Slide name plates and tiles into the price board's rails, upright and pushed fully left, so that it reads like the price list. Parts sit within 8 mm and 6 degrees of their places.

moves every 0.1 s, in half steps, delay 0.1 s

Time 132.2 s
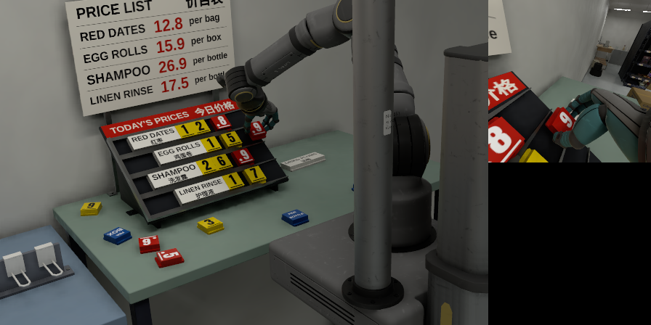C520 R497606613469582549584500554035t513515604i517562605m503562606e548534536

R484520508
R480514497
R468508480498500500500
R455510473
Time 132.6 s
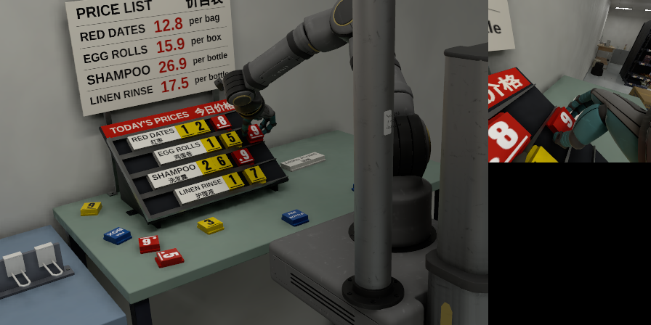C520 R495609613469582548584500554035t513515604i517562605m503562606e547536538

R447504465
R446502467
R460500476
R478500489
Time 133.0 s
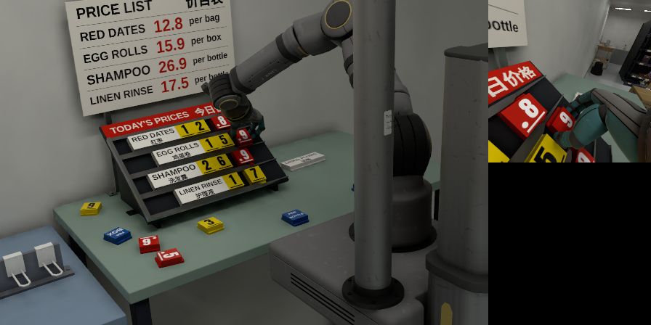C520 R487610608469582548584500554035t513515604i517562605m503562606e542537539

hold
hold
hold
R495502497t501512498i500492498m501495498
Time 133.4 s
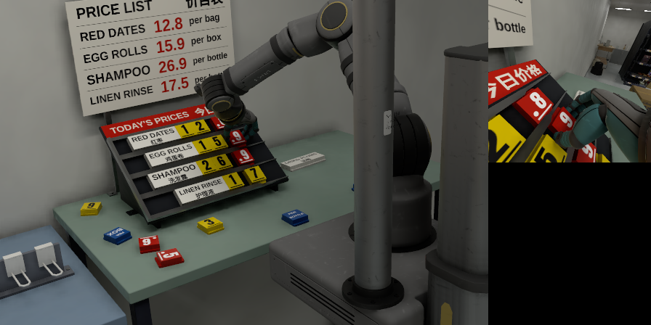C520 R484610607469582548584500554035t513515604i517562605m503562606e541538539

R489500493t500504500i500497500m500498500
R486500490t500499500i500501500m500501500
R488496489t500499500i500502500
R496482483498502501500t500498500i500502500m500502500
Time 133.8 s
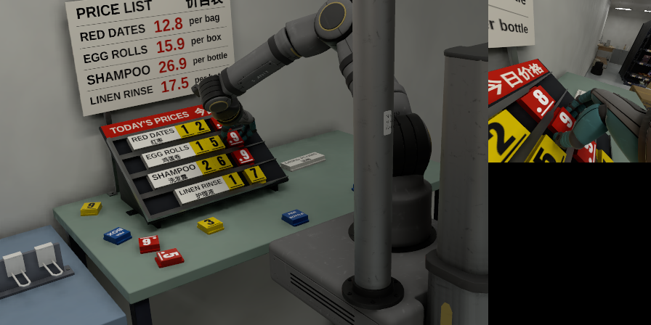C520 R482610605469582548584500554037t512513605i518563606m503563606e540538539

R502468467495508503500t500498500i500502500m500503500
R494466431484524508500t500494500i500506500m500507500
R478474394472544514500t500493500i500508500m500508500
R460492365461560517500t500495500e463512499
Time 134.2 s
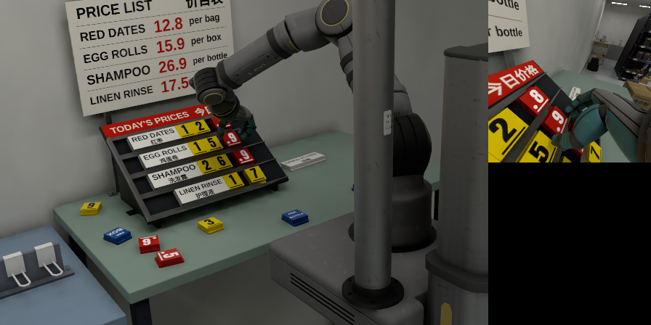C520 R481605597470584546588506547045t512510605i518567606m503568606e540535536

R450508350455572518500
R447522343451578515500
R445528343452582513500
R443534342454584510500
